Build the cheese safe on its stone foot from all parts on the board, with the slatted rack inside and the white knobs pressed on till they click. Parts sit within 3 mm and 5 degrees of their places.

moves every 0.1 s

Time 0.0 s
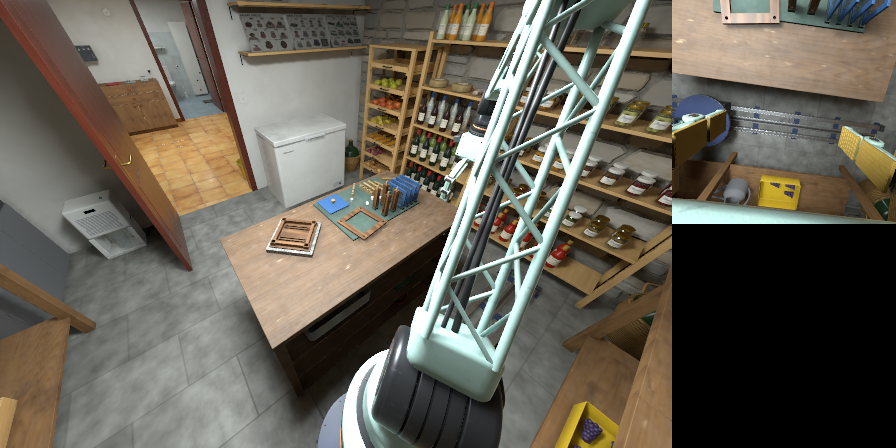C542 R624629444500600500580500560176e581473360 E464542

hold
B500498500
B500492500
B500484500
B500476500
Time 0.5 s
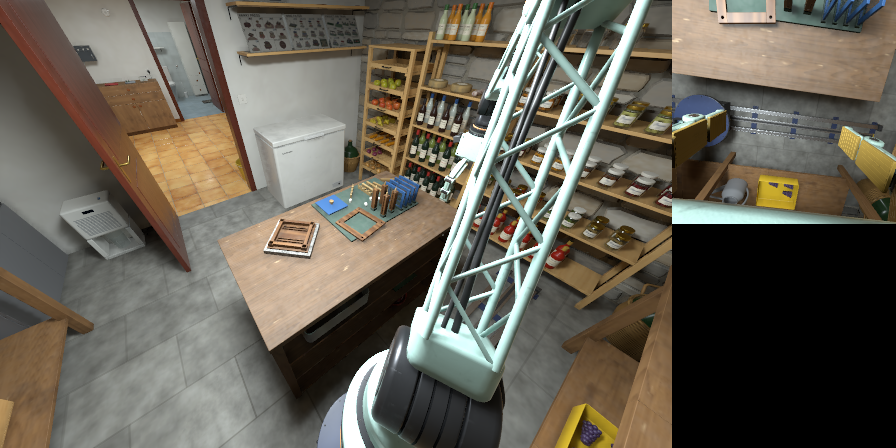C542 R624629444500600500580499560176e580473360 E464542

B500468500
B500461500
B500454500
B500449500
B500444500
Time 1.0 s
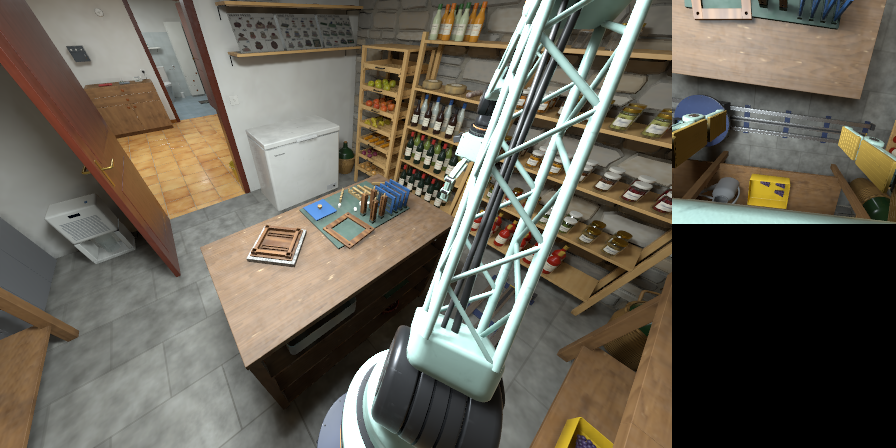C542 R624629444500600500580500560176e578473358 E464542

B500439500
B500436500
B500434501
B500433501
B500431500
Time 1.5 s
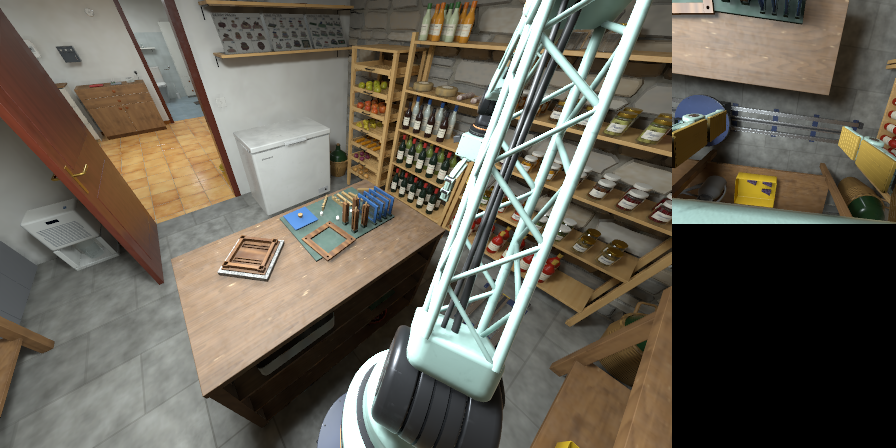C542 R624629444500600500580500560176e578473358 E464542

B500432500
B500433500
B500436500
B500439500
B500444500
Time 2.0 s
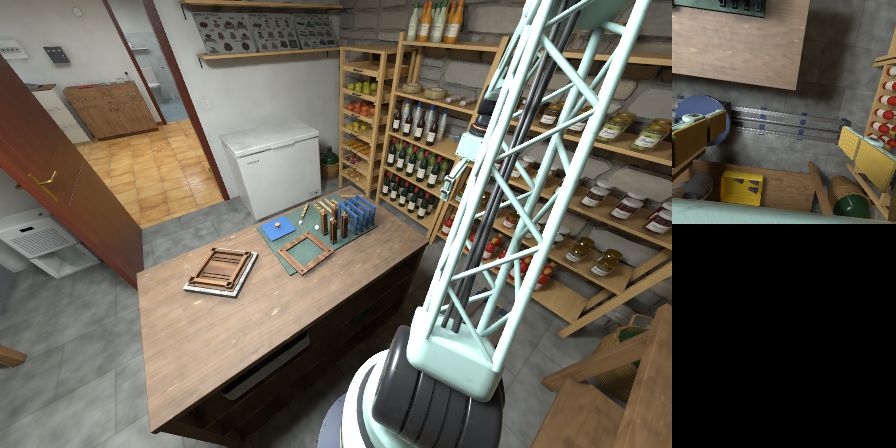C542 R623629444500600500580500560176e581473360 E464542

B500449500
B500454500
B500460500
B500467500
B500475500
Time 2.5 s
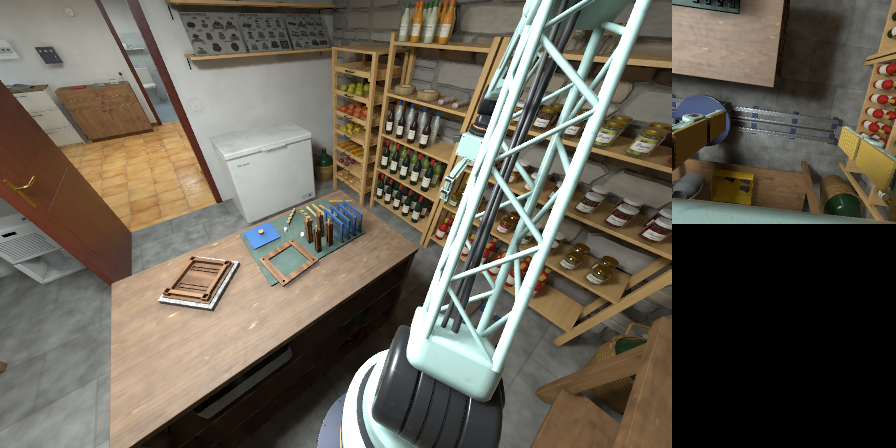C542 R623629444500600500580500560176e581473360 E464542

B500483500
B500491500
hold
hold
hold
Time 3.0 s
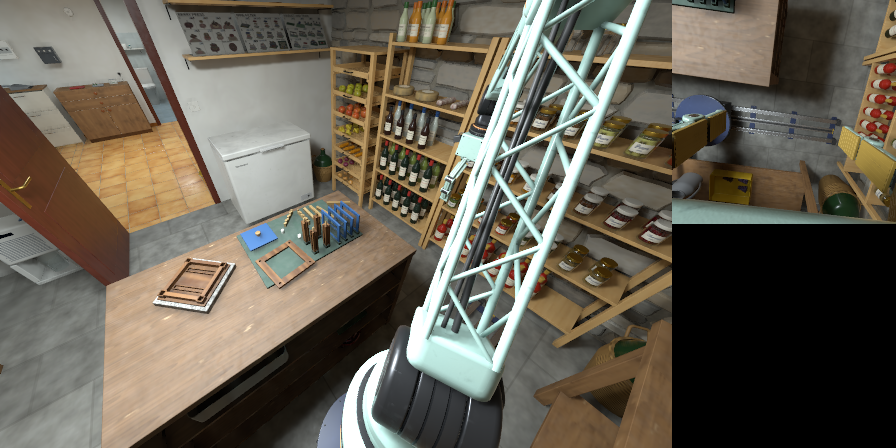C542 R624629444500600500580500560176e581473361 E464542

hold
hold
E509501
E532505
E564509
E592514
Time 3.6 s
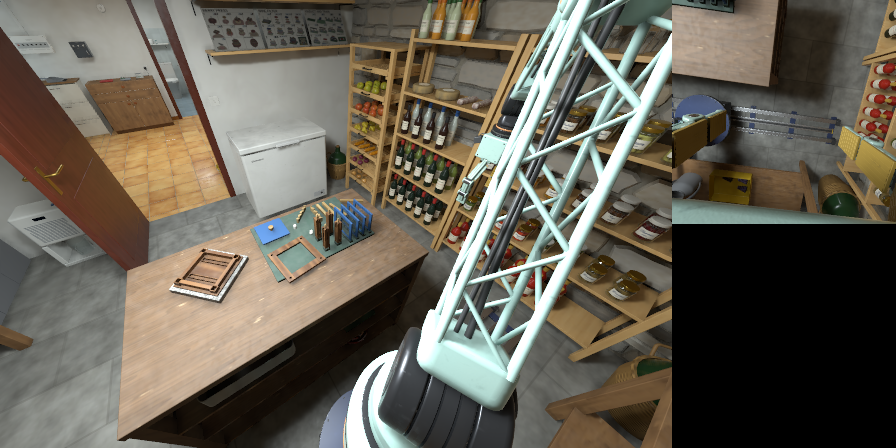C543 R646629430500600500586500551176e594473351 E470543

E603515
E594514
E565509
hold
hold
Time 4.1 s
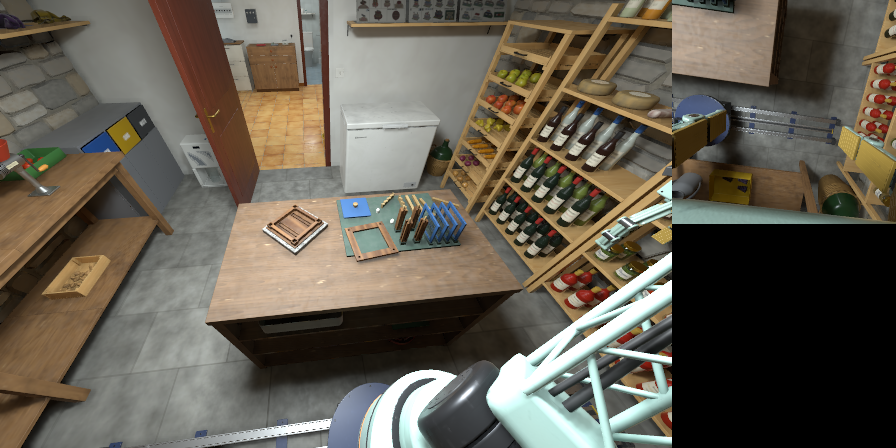C547 R714628354500600500599500511176e636472303 E494547

hold
hold
hold
hold
R486500508
R472500517
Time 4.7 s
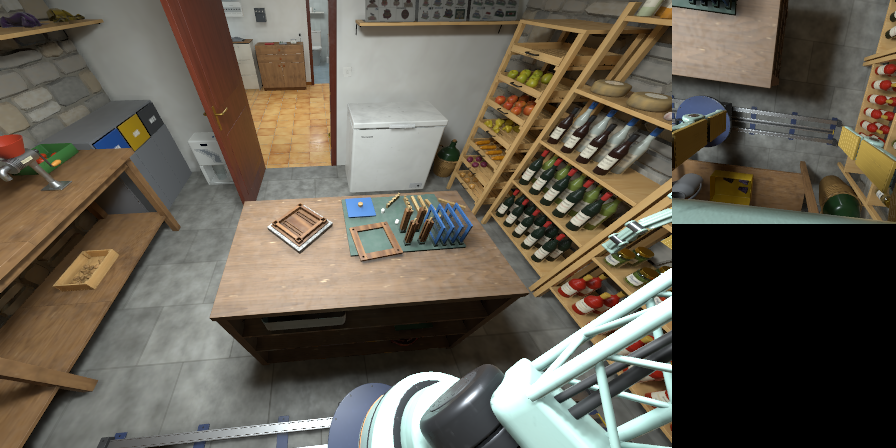C547 R714628350500600500600500508176e636471300 E495547

R459499525
R455500527
R453501529
R452500529
R453500529
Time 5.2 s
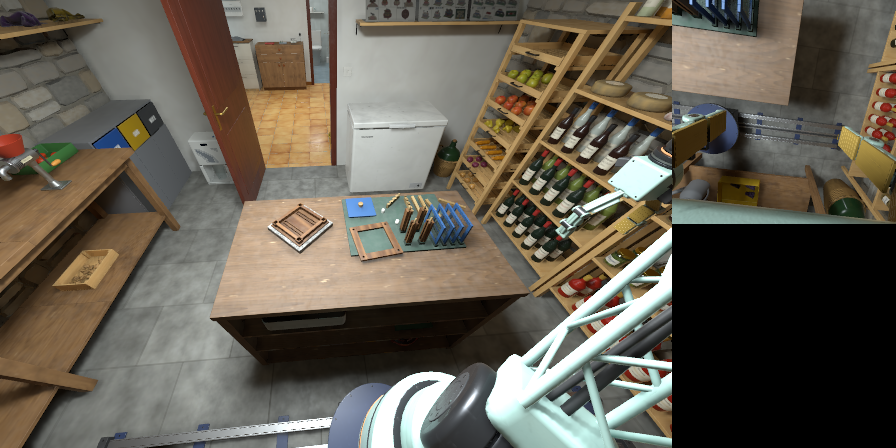C547 R693628363501600500600499508176e623466307 E495547

R453500529
R453500529
R453500529
R452501529
R452502529
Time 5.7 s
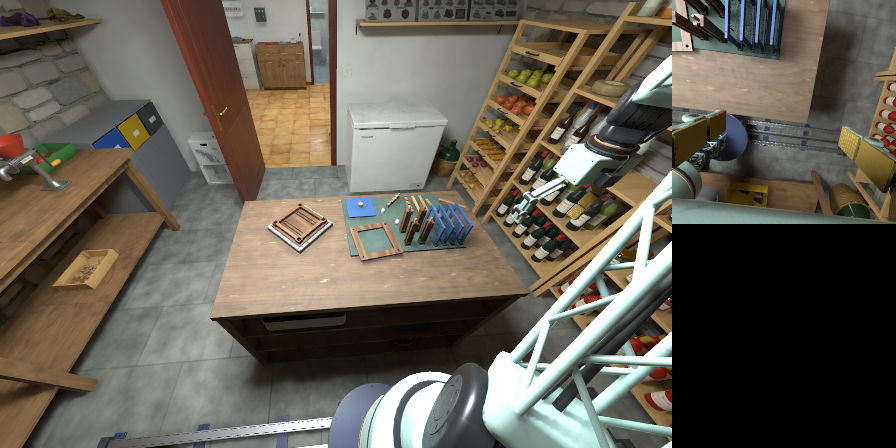C547 R665628380502600499600498508176e609463314 E495547

R453501529
R453501529
R453501529
R453501529
R453500529
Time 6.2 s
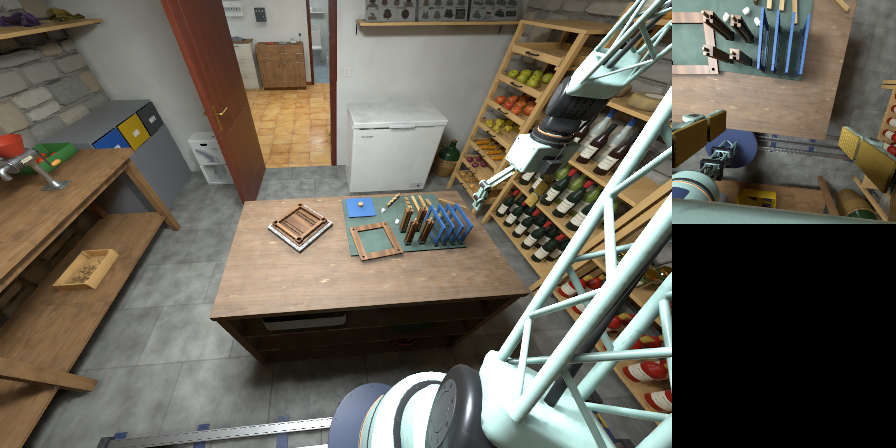C547 R639628395502600499600498508176e597462322 E495547

R453501530
R452501530
R453501530
R453501529
R453502529
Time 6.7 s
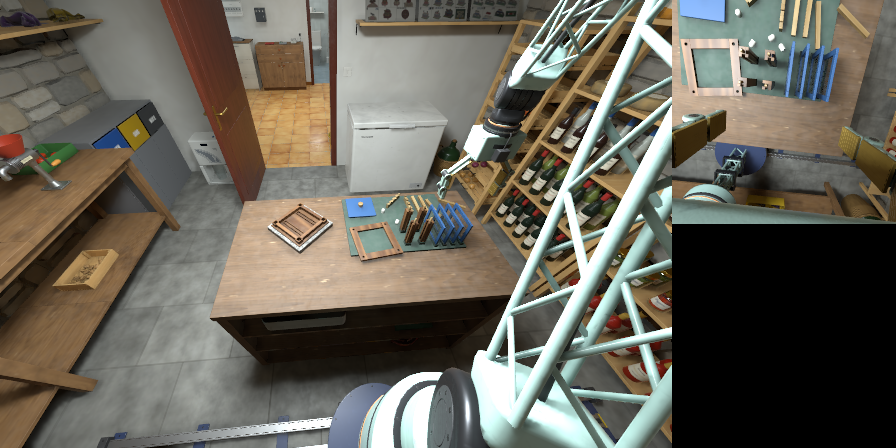C547 R614629411502600499600498508176e584463330 E495547

R452502529
R452502529
R453502530
R453502530
R453502530
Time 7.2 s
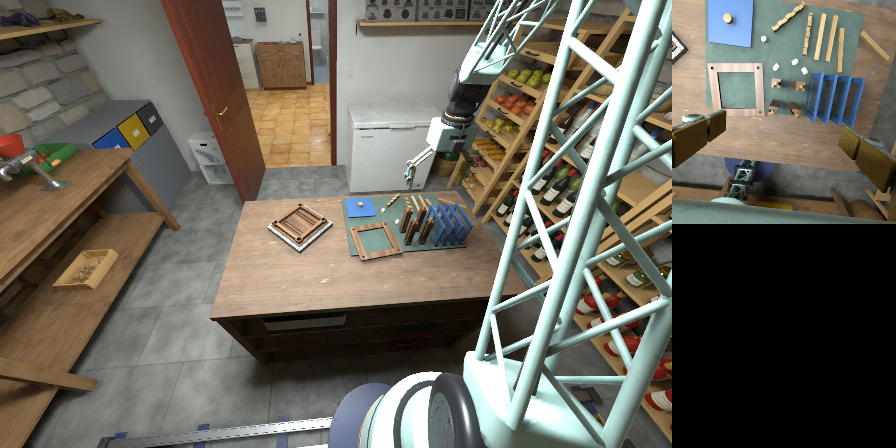C547 R591630424502600499600498508176e571466339 E495547

R454502528
R459502526
R466502522
R480501512
R493501505
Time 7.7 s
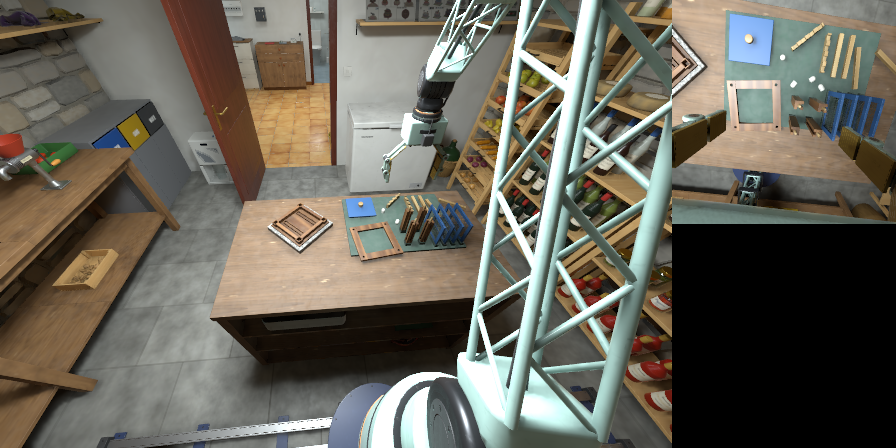C547 R572631436501600499600499508176e562471346 E495547

hold
hold
R506511509500500501460
R512523518500500501460
R516535527500500501460
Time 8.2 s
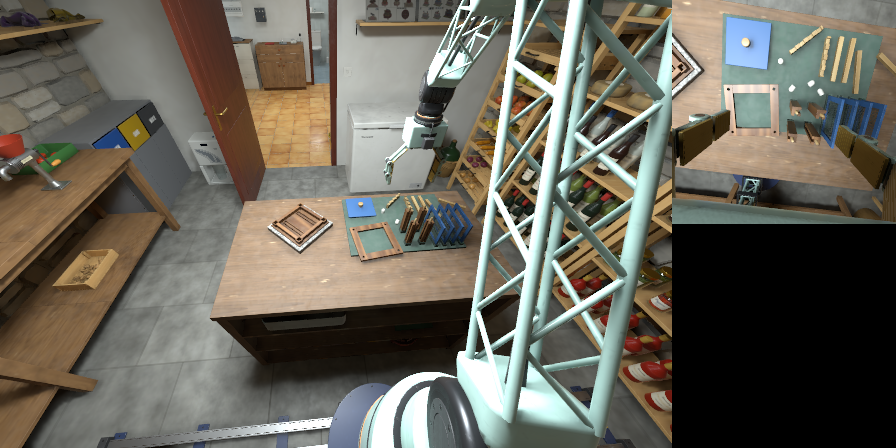C547 R575637441500600499600500509160e563474351 E495547

R517538530501500500460
R519539532501500500460
R519541533501500500460
R519541532502500499460
R519540532503499499460
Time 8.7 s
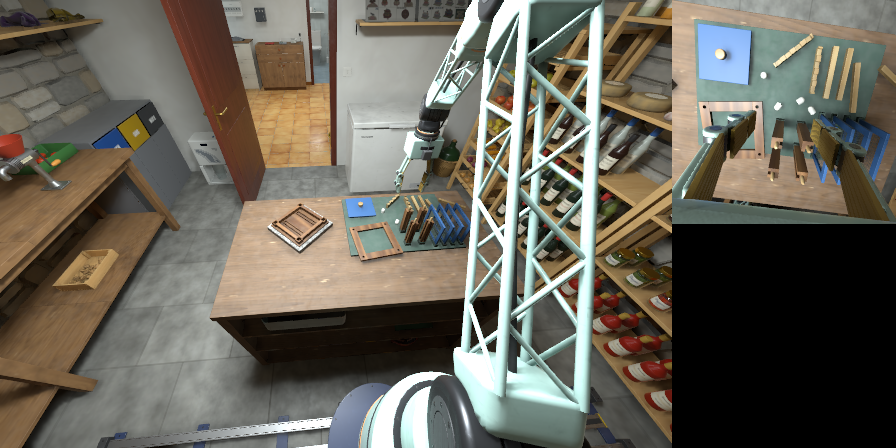C547 R584658458499600498600501509088e571494370 E495547

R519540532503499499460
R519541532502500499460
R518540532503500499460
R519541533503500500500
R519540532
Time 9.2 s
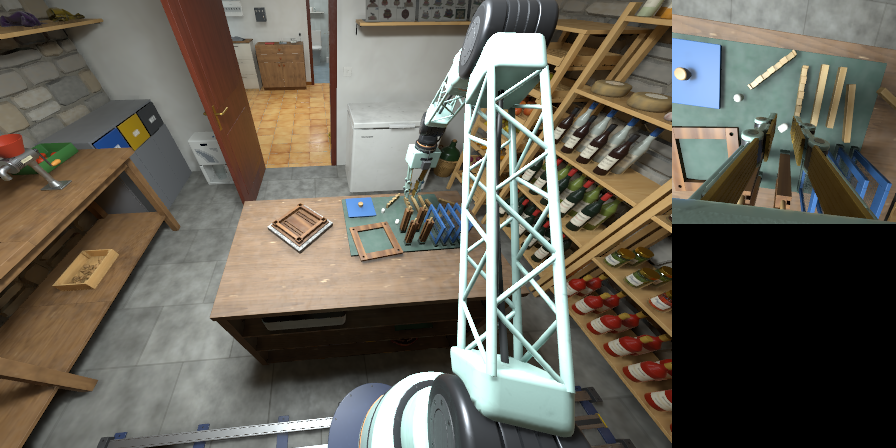C547 R594679475498600498600502509027e577517386 E495547

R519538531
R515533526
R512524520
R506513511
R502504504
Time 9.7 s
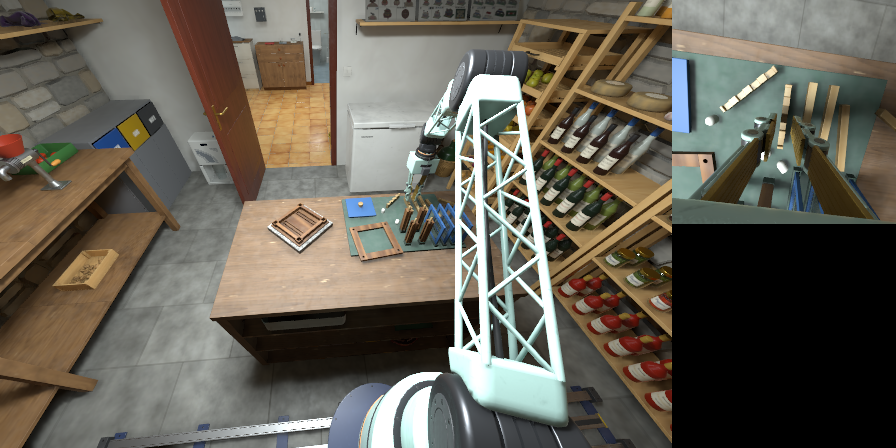C547 R600693485498600499600502509027e582536394 E495547

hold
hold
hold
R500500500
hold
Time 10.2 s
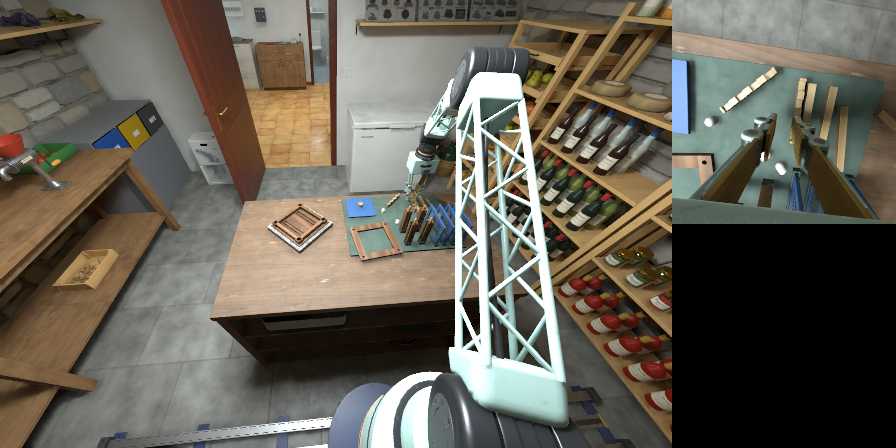C547 R600692485499600500600501509027e582535394 E495547

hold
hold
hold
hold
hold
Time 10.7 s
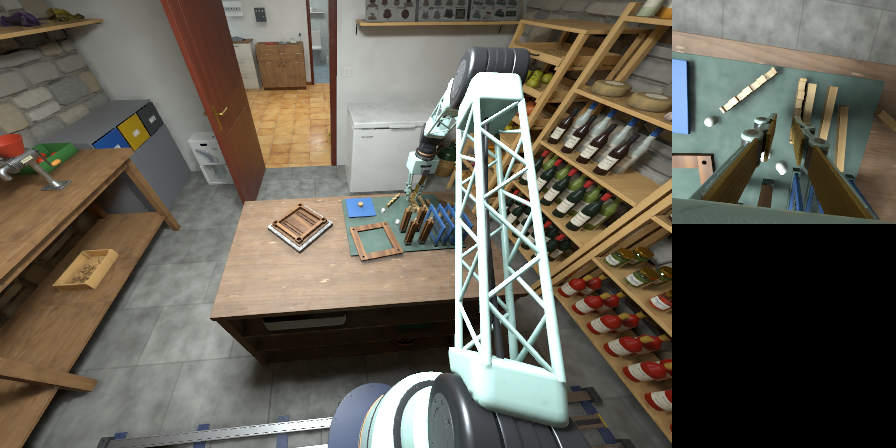C547 R600692485499600500600501509027e582535394 E495547

R506500505500500500493
R512500509500501499500
R515500511
R513500509
R508500506501501500500
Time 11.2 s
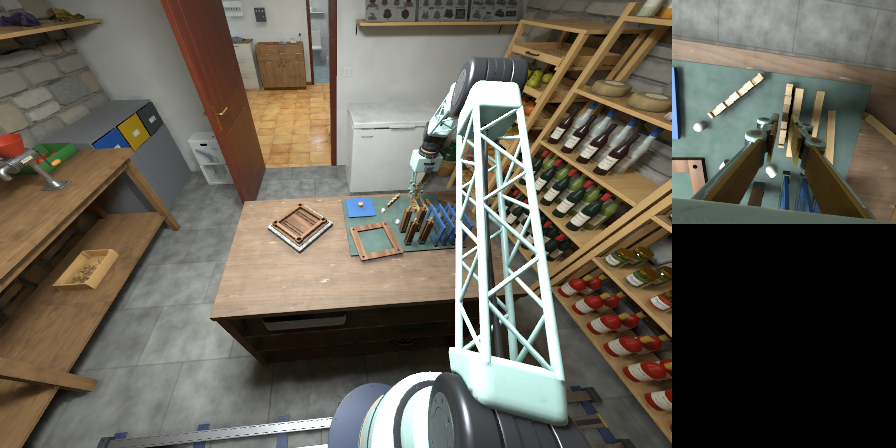C547 R605692489500600500600500508020e584540395 E495547

hold
hold
hold
hold
hold
R500512501500499499500
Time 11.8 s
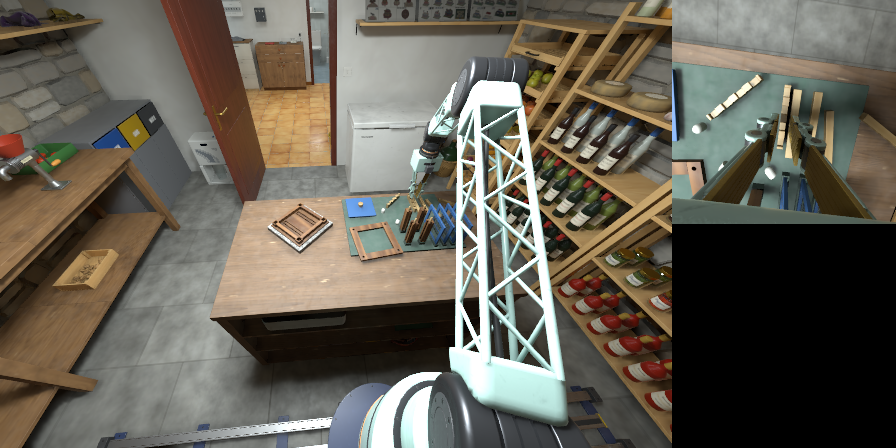C547 R606692490500600501600500508020e585540395 E495547

R499523501
R499526501500499500500
R500519499
R500510499
hold
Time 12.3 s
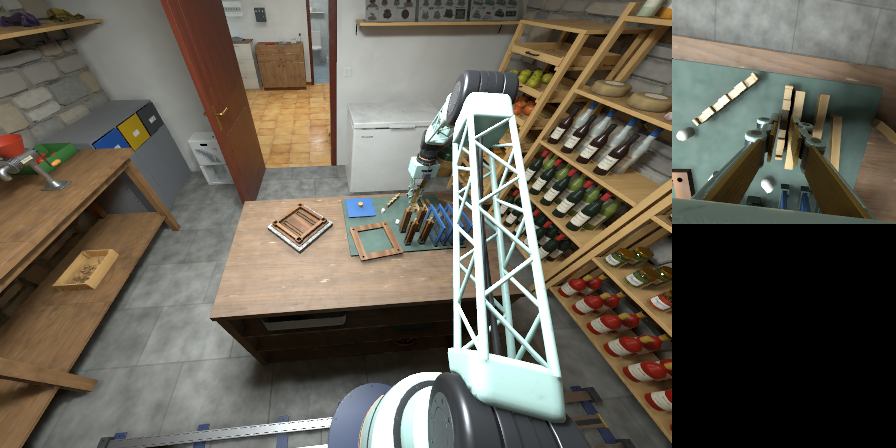C547 R606702490500600500600500509020e585546397 E495547

hold
R500499500500500500480
hold
hold
hold
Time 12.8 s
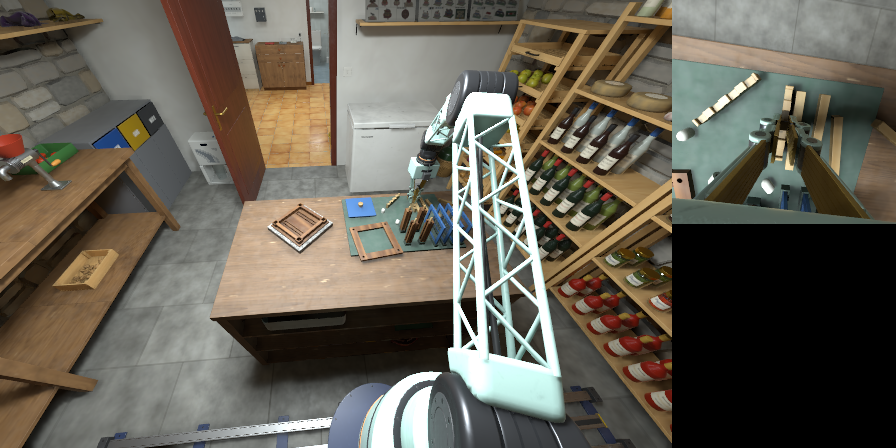C547 R606702490500600500600500509011e585546397 E495547

hold
hold
R499485500
R496469499500499500500
R482460496500497500500
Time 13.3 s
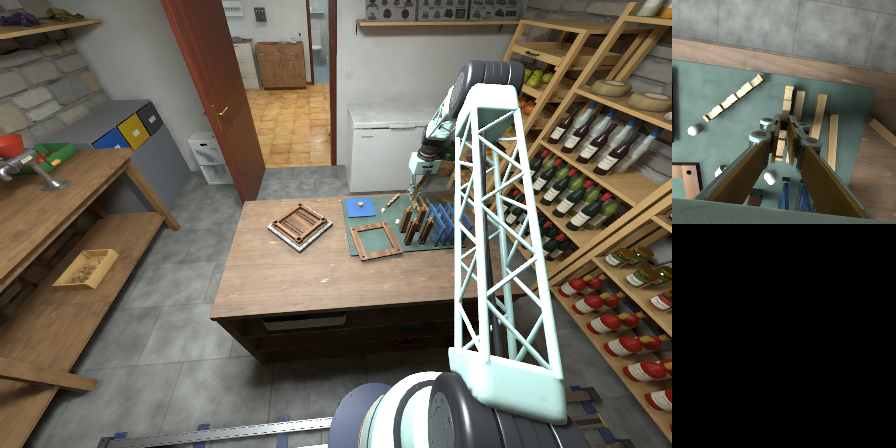C547 R605696490500600501600500510011e584541396 E495547

R466466492499495500500
R454476490498493499500
R449481489498492500500
R447487488499492500500
R446489487499492501500
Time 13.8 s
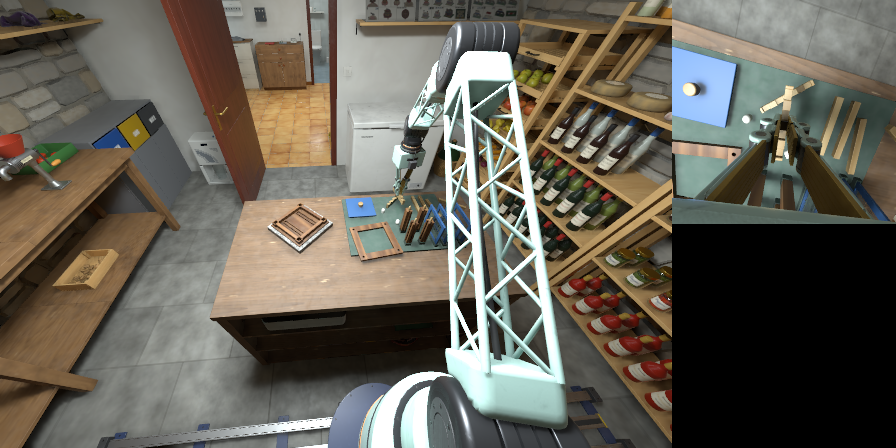C547 R579682484501600502597498523011e569525391 E495547

R446490488499492501500
R446492488498491501500
R447494488498491501500
R447494488499492501500
R446496488499492501500
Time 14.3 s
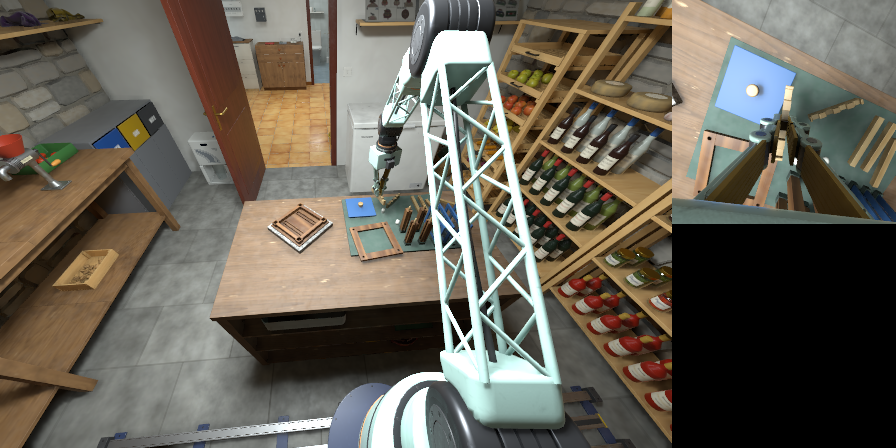C547 R550678477501600501593499538011e552517388 E495547

R446495488499492501500
R446496487499492501500
R446497488500492502500
R446498488500491502500
R447498488499491501500
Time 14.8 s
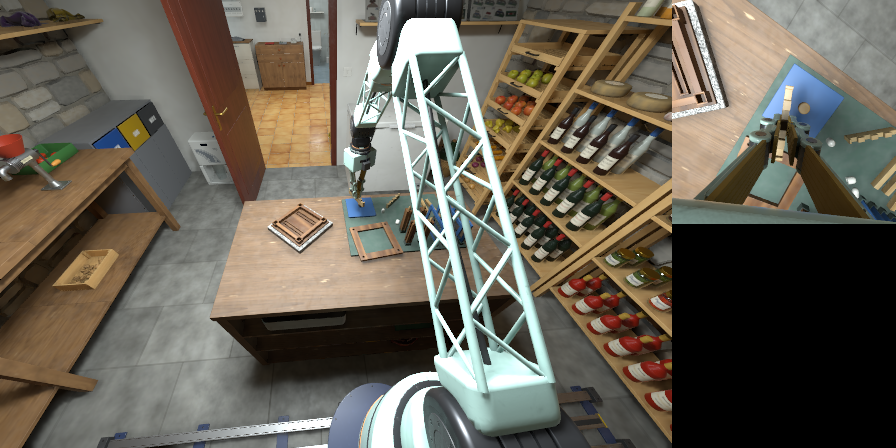C547 R522677470500600501585499552011e535512384 E495547

R446498488499492501500
R446499488499492501500
R447500488500492501500
R447501488500492501500
R447502487500492501500
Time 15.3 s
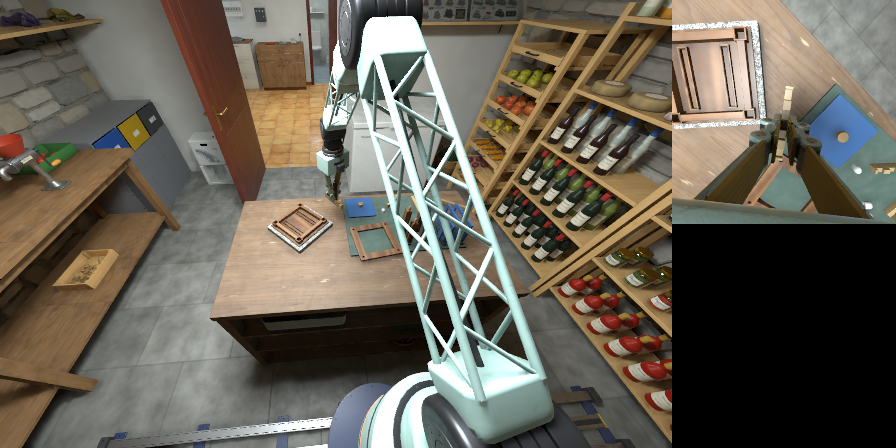C547 R493676464501600501577499564011e517512380 E495547

R446504487500491501500
R446507488500491501500
R447510488499492502500
R451517489499493502500
R457523491500493502500
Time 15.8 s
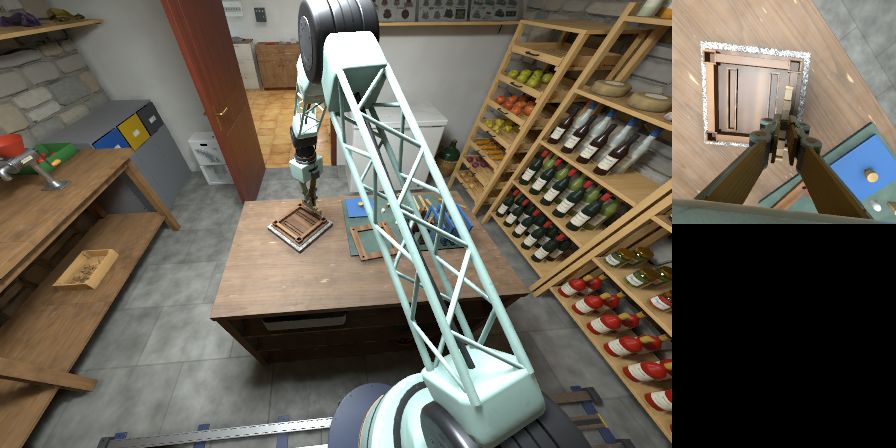C547 R465682457501600500566500575011e499516378 E495547

R472529494
R487527497501498501500
R498518500
hold
hold
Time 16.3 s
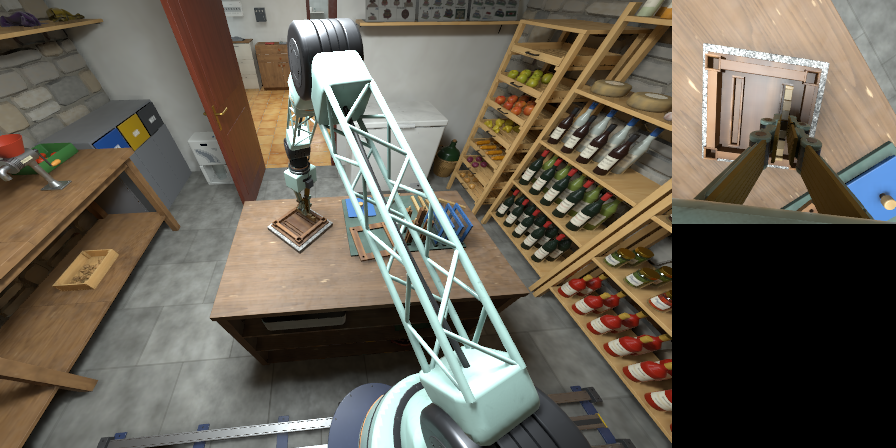C547 R460692456500600501564500577011e493524379 E495547

R500500500
hold
R500500500
R500501500
R499503499
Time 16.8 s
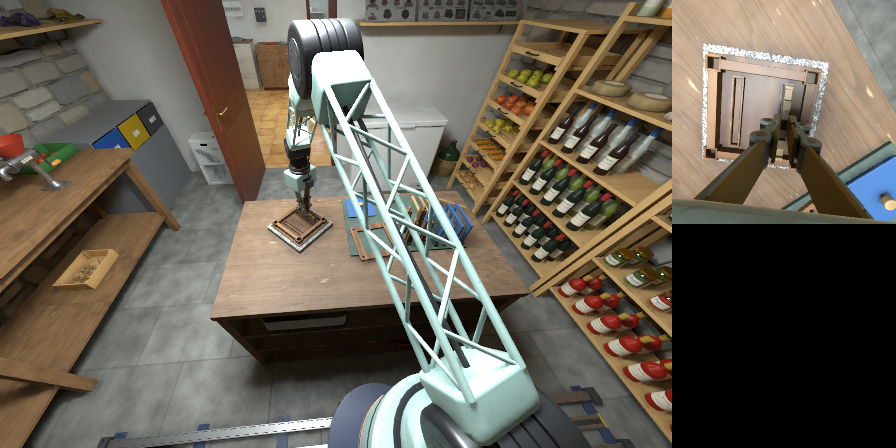C547 R460692456500600501564500577011e494523379 E495547

R499505498
R500505499
R500504500
R500504500
R500504500
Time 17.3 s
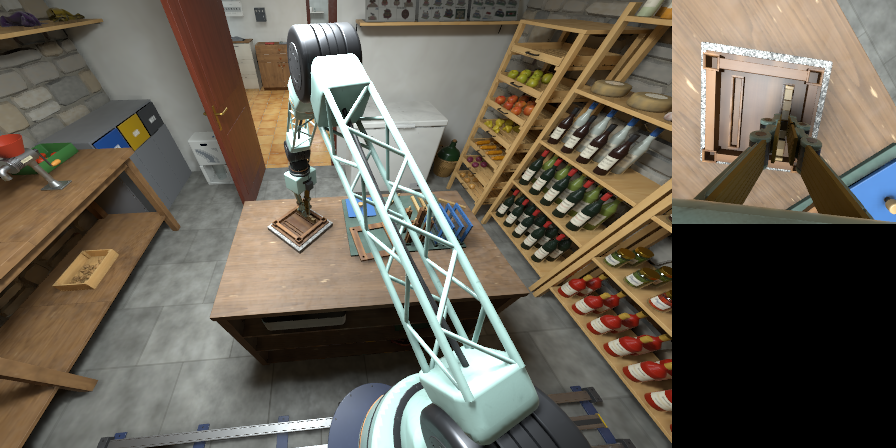C547 R460694456500600501564500577011e493525380 E495547

R500505500
R500506501
R500500501500500500500
R499500501499500499500
hold
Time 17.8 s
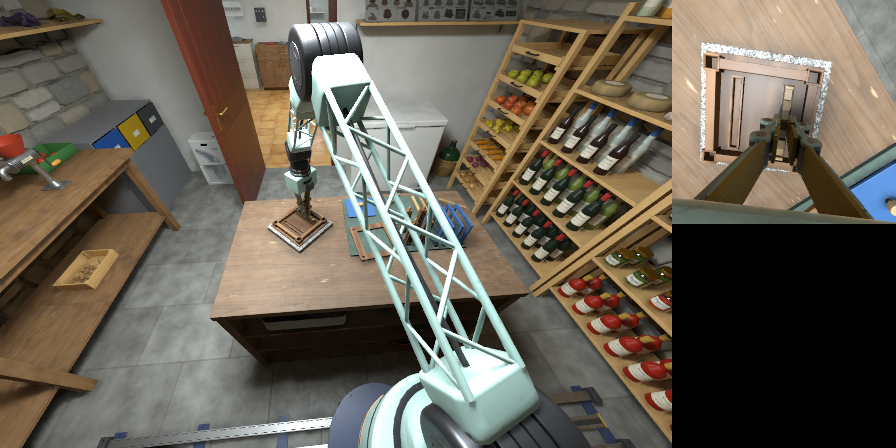C547 R460694456499600501564500577011e493525380 E495547

hold
hold
hold
R499496500
R499493500
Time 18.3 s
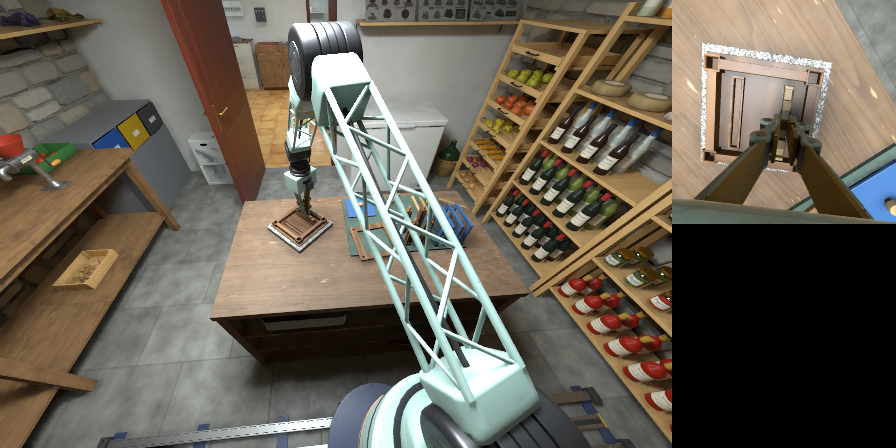C547 R460693456499600501564500577011e494524380 E495547

R500493500
hold
hold
hold
hold
R500501500
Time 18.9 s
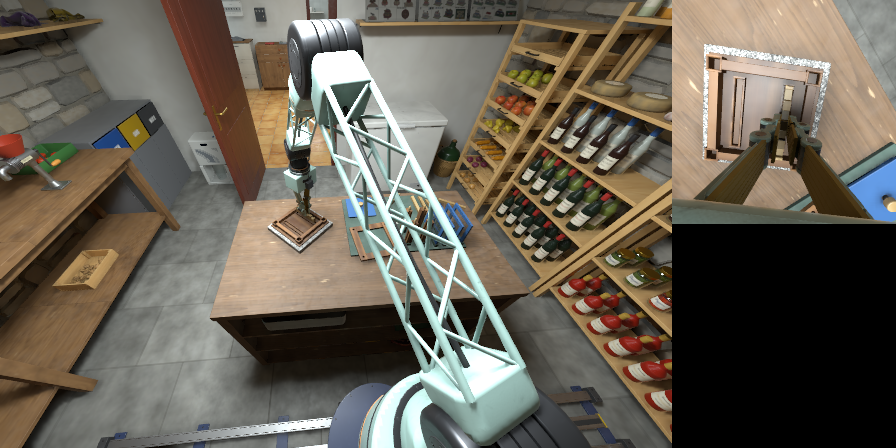C547 R460692456499600501564500577011e494524379 E495547

R500502499
R500504500500500499500
R500505500
R500505500
R500504500
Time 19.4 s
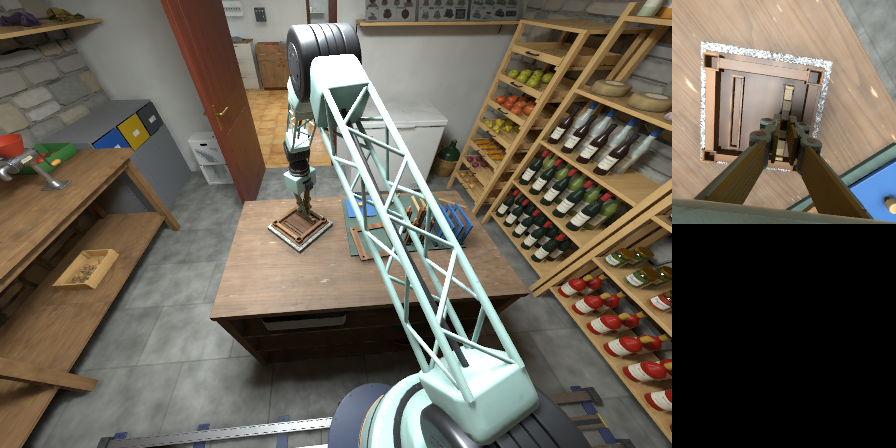C547 R460694455500600501564499577011e493525380 E495547

R500504500
R500506500
R500500501
R499499501499500499500
hold
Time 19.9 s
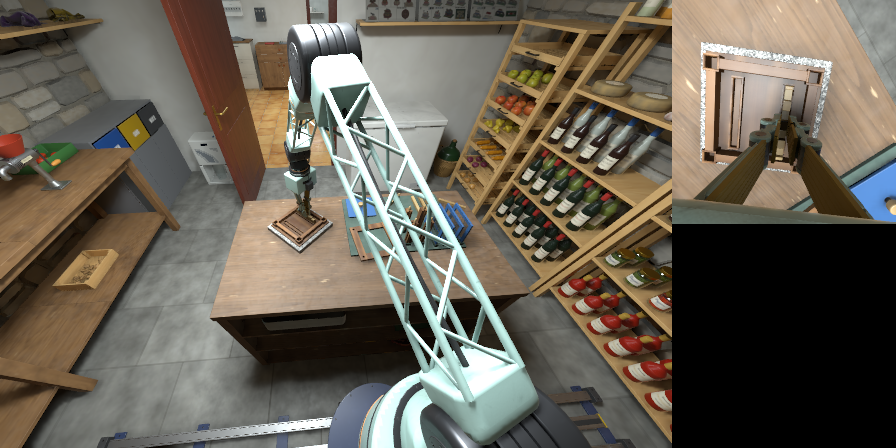C547 R460694456500600501564500577011e493525380 E495547

hold
hold
hold
R500496500
R500492500
R500493499
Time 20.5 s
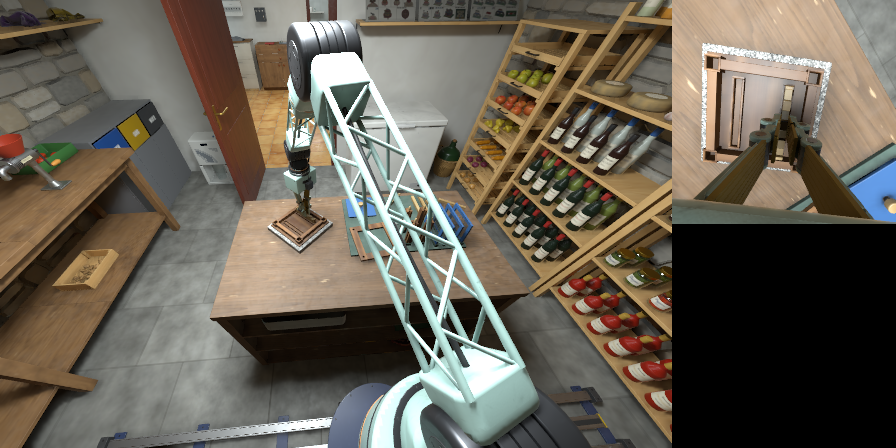C547 R460693456500600501564499577011e493524379 E495547

R500497500
R500500500499500500500
hold
hold
hold
